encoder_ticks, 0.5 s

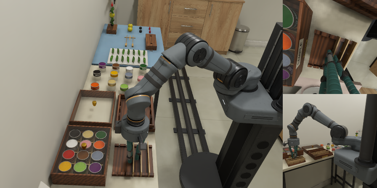R joints -43 13 51 85 -14 51 45, 550 322 25, 0 0 -100, -48 -88 0, 22. Torso joints 732. Base. Camera 568 940 802, -4 -80 -60, -100 -1 7
1559,2197,2624,3020,1894,2627,2561,22,732,0,0,2048

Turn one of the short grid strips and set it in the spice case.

1559,2197,2624,3020,1893,2627,2561,0,732,0,0,2048
